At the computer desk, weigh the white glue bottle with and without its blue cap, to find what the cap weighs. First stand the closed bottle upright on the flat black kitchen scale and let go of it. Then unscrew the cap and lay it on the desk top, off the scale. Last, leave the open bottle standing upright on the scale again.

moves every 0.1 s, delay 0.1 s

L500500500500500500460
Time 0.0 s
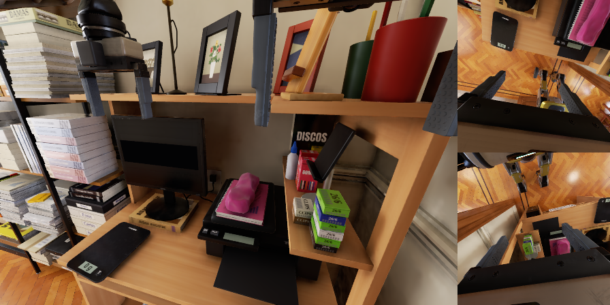C520 R521507283500600500403500526110e576474241 L445513339500600500597500474110e412485281

L499506500503500499460
L498515499508501496460
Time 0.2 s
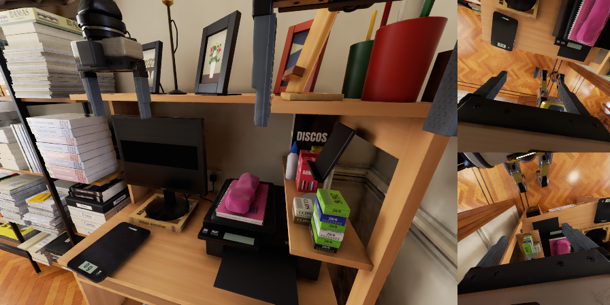C520 R521507283500600500403500526110e576474241 L445513339500600501597500474089e412485281

L497525497514502494460
L496532497518503491465
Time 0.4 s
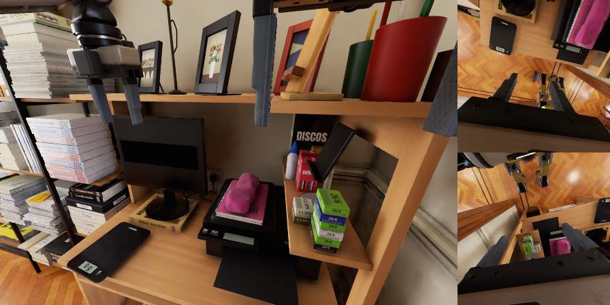C520 R521507283500600500403500526110e576474241 L445516339502600505597499474065e408487279

L498538497522506489500
L500542497525509487500
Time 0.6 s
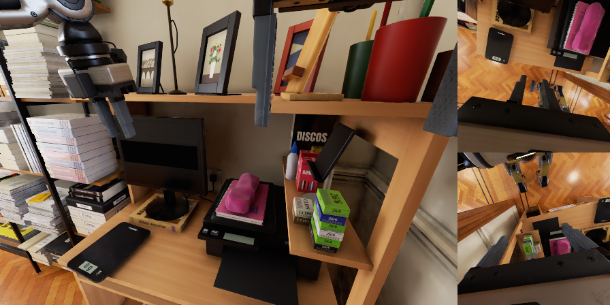C520 R522507283500600500403500526110e576474241 L444522338508598519596497472030e398493274

L503541498525510487500
L506536499523510487500
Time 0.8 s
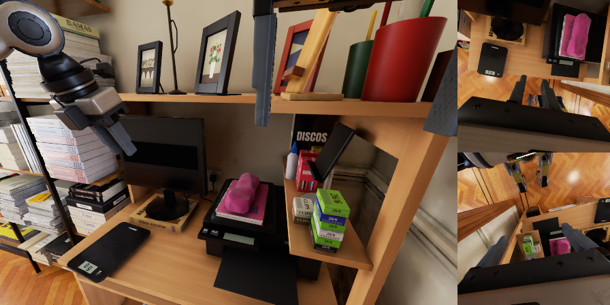C520 R522507283500600500403500526110e576474241 L444534337522589540593494463030e386505269

L508531499521511488500
L510528499520511488500
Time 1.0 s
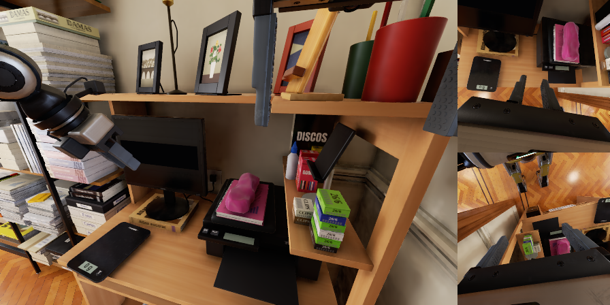C520 R522507283500600500403500526110e576474241 L446541337533579552589492455030e378522267

L511526500520511488500e507602497
L517523502520511488500e517593492
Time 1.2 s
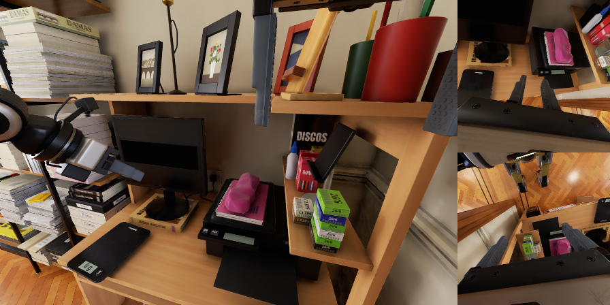C520 R521507283500600500403500526110e576474241 L448546337545567560584492446030e376543266

L527520505520512487500
L536512511516512488500
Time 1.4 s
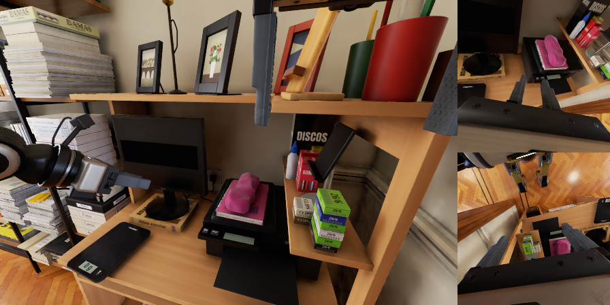C520 R521506283500600500403500526110e576474241 L452551338555553564578493438030e379564265

L544501518511509490500e508505515
L546495523506507493500e505487531
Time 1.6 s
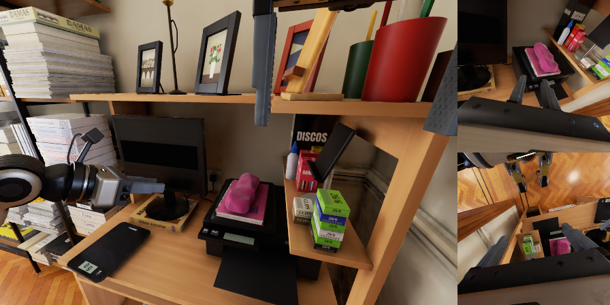C520 R521507283500600500403500526110e576474241 L461553341565540564572494431030e383573264

L545494523504506495500e512491538
L544493523504505495500e524505541
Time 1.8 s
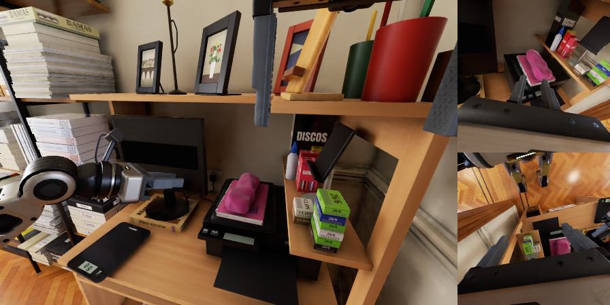C520 R521507283500600500403500526110e576474241 L471552346570535562568494427030e384571270

L546493523504505495500e535515542
L548494524503505496500e542516541
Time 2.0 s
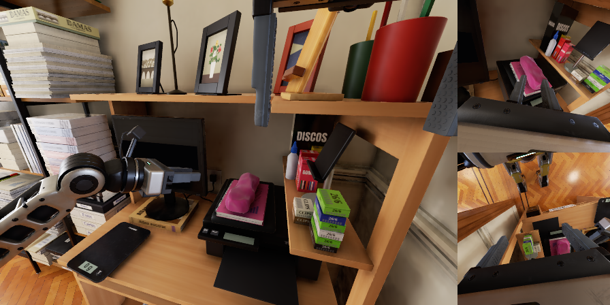C520 R521506283500600500403500526110e576473241 L481550350574530561565494424030e389572279

L548494524503505497500e545513537
L548494523503504498500
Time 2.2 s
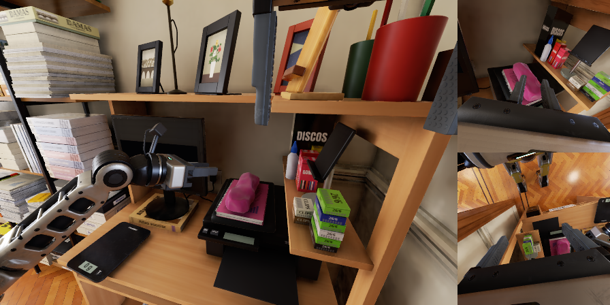C520 R521506283500600500403500526110e576474241 L491549355577526558562495421030e398575288

L548495523502504499500
L548495523502504499500
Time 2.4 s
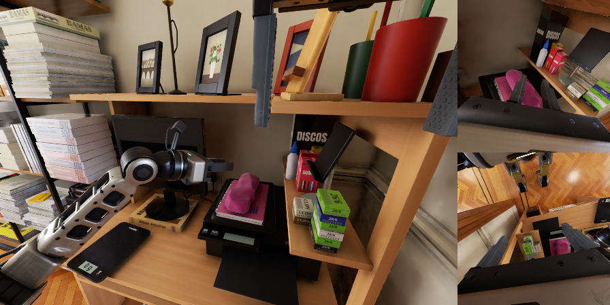C520 R521507283500600500403500526110e576474241 L499548359579524557559496420030e408578295

L547495524502504499500
L546495524501504500500
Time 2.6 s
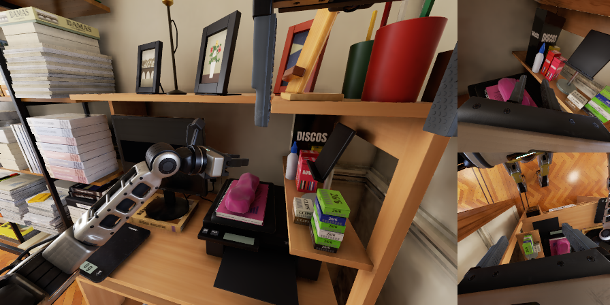C520 R521507283500600500403500526110e576474241 L513546365581522554556497417030e418577301

L545495524501503500500
L542495522501503500500
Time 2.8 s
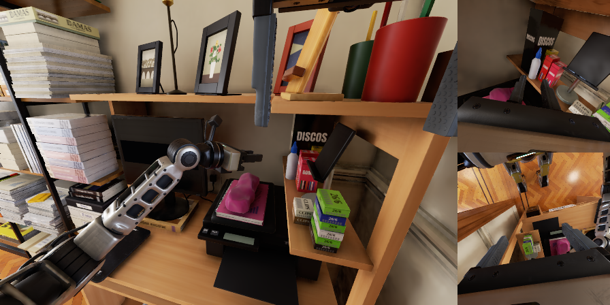C520 R521507283500600500403500526110e576474241 L520545368583522552554498416030e427576306

L536496519500503500500
L529496517500502500500
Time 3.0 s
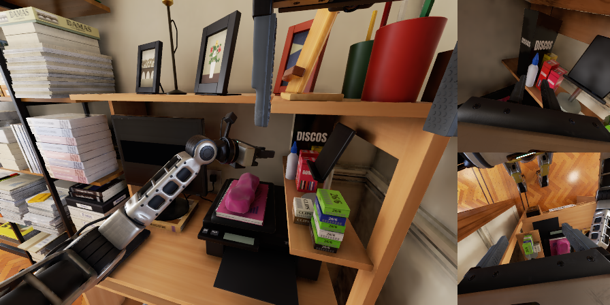C520 R521507283500600500403500526110e576474241 L532544374584521549551500414030e436573309

L522497514500501500500
L514499510
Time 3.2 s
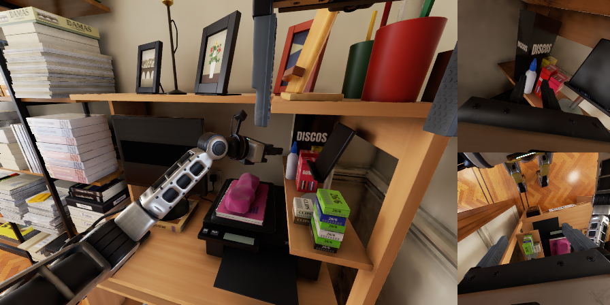C520 R521507283500600500403500526110e576474241 L537543376585521548549500413030e442570311

L506500505
hold
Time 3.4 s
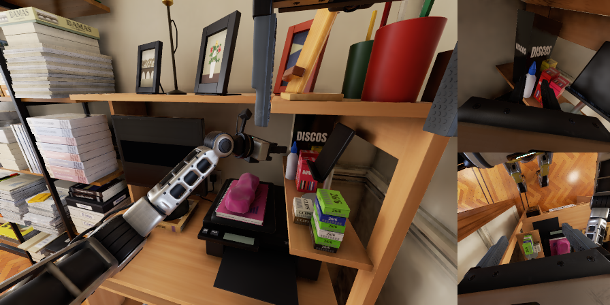C520 R521507283500600500403500526110e576474241 L541542378585520548549500413030e446568312

L499500501500500500500
hold
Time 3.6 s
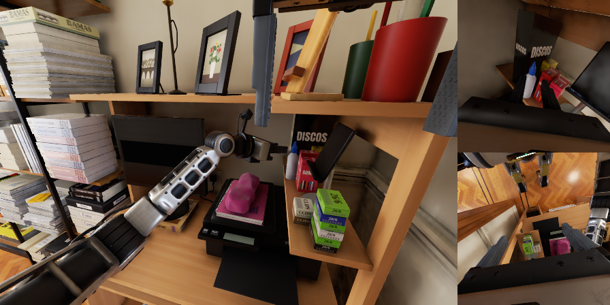C520 R521507283500600500403500526110e576474241 L541542378585521548549500413030e447568312

hold
hold
L507503504500499500495
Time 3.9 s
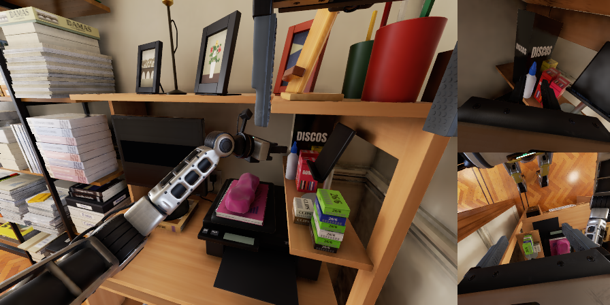C520 R521507283500600500403500526110e576474241 L541542379585520548549500413030e447568312

L514505509
L520507512500498500500
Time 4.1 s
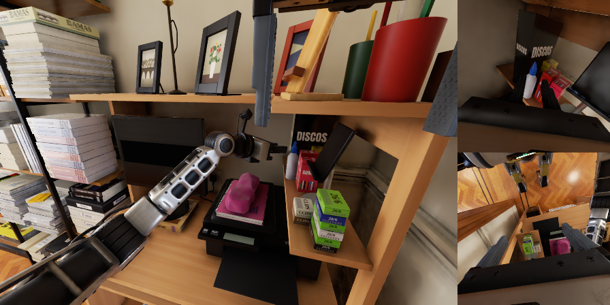C520 R521507283500600500403500526110e576474241 L542543379585520548549500413025e448568312

L520507512499498500500
L518506510
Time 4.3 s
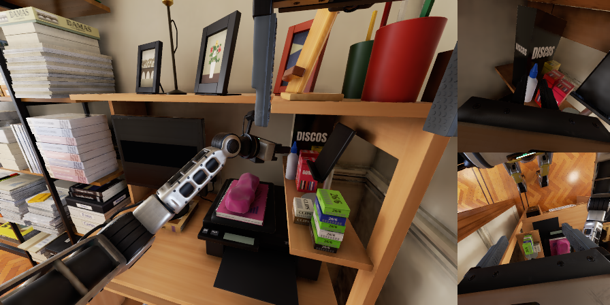C520 R521507283500600500403500526110e576474241 L546544382585520549550500414025e452567313

L514504509500499500500
L512503507
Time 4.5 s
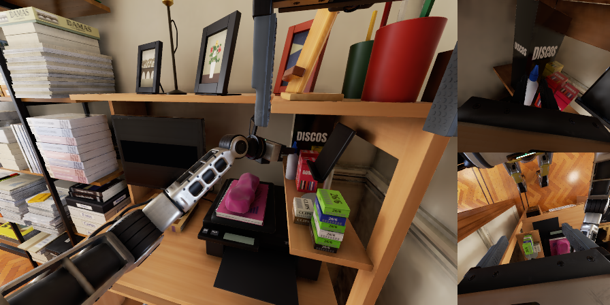C520 R521507283500600500403500526110e576474241 L549545384584521550551499414025e456565313

L511504507
L512503507
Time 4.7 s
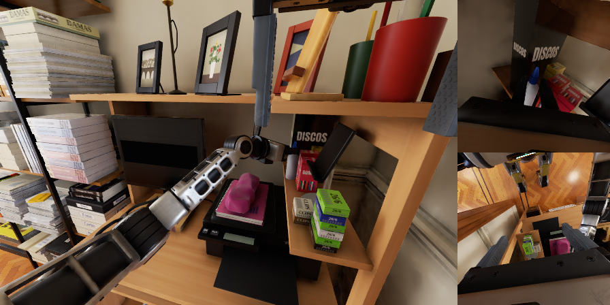C520 R521507283500600500403500526110e576474241 L553546386584521550551500414025e459564313

L511502507
L507501504
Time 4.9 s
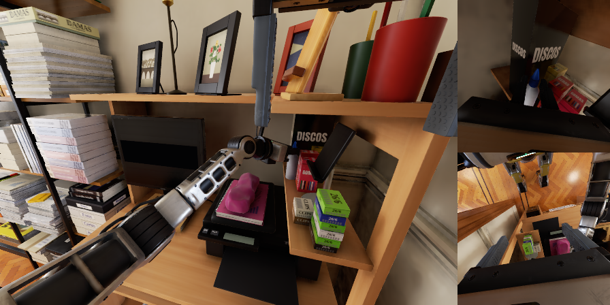C520 R521507283500600500403500526110e576474241 L555547387584521550551499414025e461563313

L502500501500499500495
L500500500
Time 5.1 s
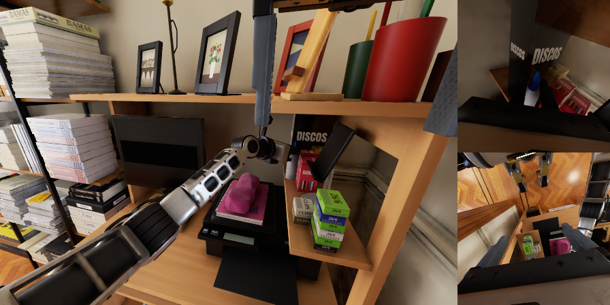C520 R521507283500600500403500526110e576474241 L557547388584521550551500414025e463562313

L500501500500500500495
hold
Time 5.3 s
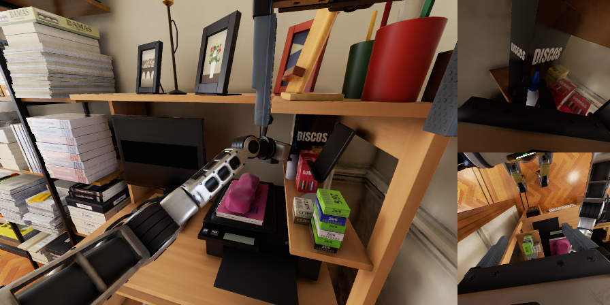C520 R521507283500600500403500526110e576474241 L557547388584521551552500415020e464562313

L500500500500500500495
hold
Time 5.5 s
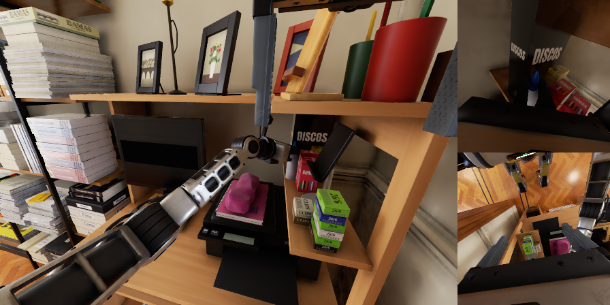C520 R521507283500600500403500526110e576474241 L557547388584521551552500415018e463562313

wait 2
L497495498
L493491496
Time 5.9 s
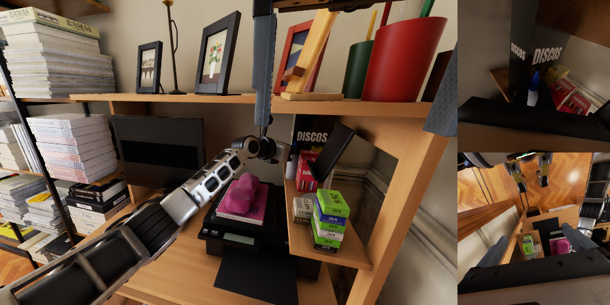C520 R521507283500600500403500526110e576474241 L557547388584521551552500415018e464562313

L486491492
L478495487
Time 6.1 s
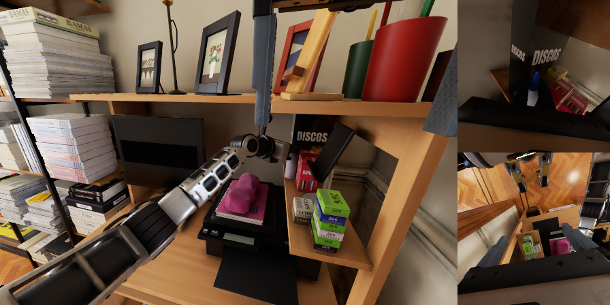C520 R521507283500600500403500526110e576474241 L556545387584521551552500415018e462562313

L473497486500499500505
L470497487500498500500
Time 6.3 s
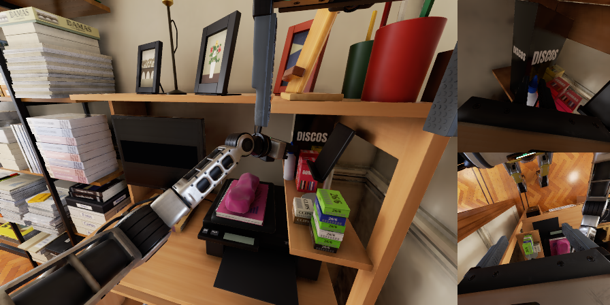C520 R522507283500600500403500526110e576474241 L551544385584521551552500415019e457564313

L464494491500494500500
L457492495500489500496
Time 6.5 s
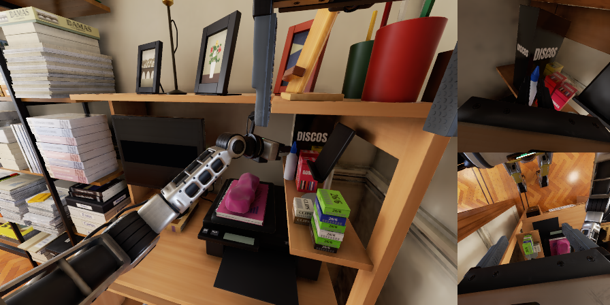C520 R522507283500600500403500526110e576474241 L545543382583521552553500416014e451567313

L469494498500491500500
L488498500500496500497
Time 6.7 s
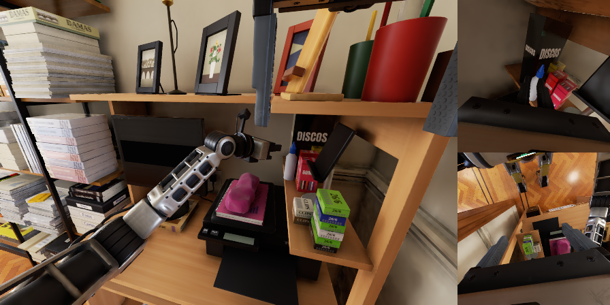C520 R521507283500600500403500526110e576474241 L536542381578521559560500420010e445570312

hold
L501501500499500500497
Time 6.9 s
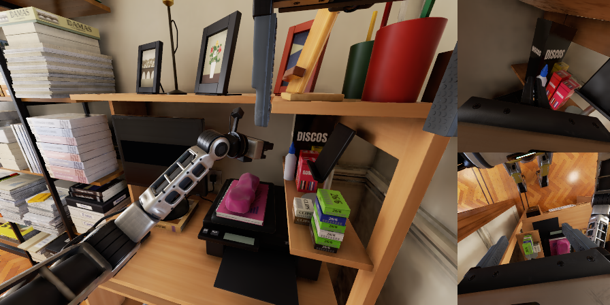C520 R521507283500600500403500526110e576474241 L533541381576521561563500422004e443571311

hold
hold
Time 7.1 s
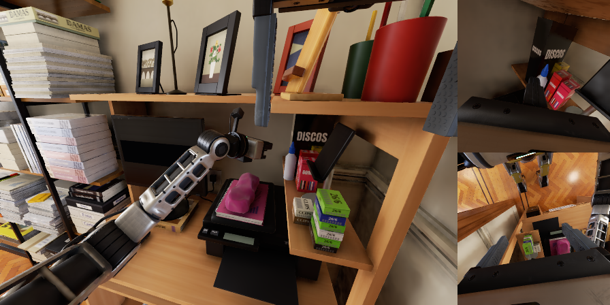C520 R521507283500600500403500526110e576474241 L533541381576521561563500422000e443571311

L508502501500501500526
L517505502500502500500
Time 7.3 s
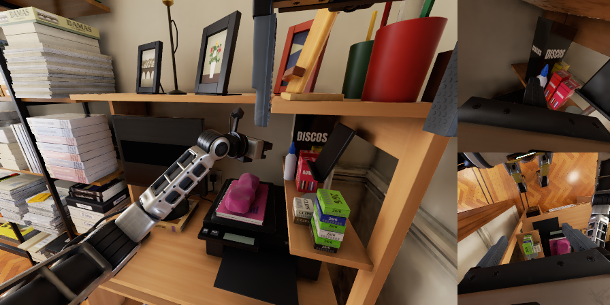C520 R521507283500600500403500526110e576474241 L533541381576521561563499422000e443571311

L525507503500503500500
L528507503501503500500
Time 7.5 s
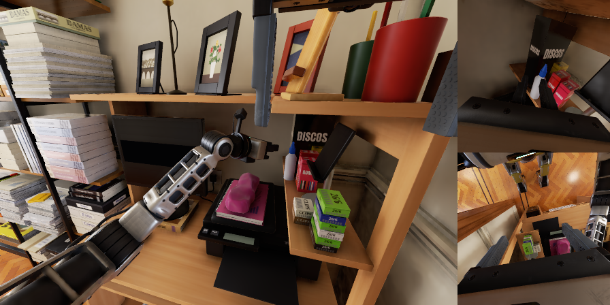C520 R521507283500600500403500526110e576474241 L536542381577521560562499421026e446570311

L526506503501503500500
L522506504500502500500
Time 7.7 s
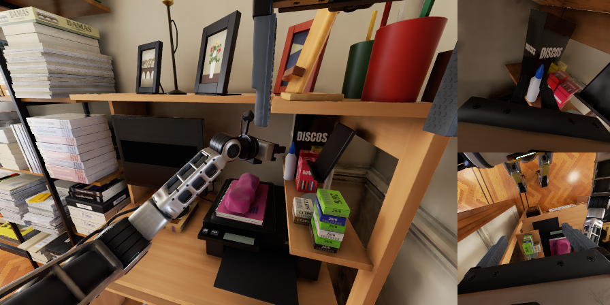C520 R521507283500600500403500526110e576474241 L542544382579521558560500420026e450569312

L517505505500501500500
L513504505
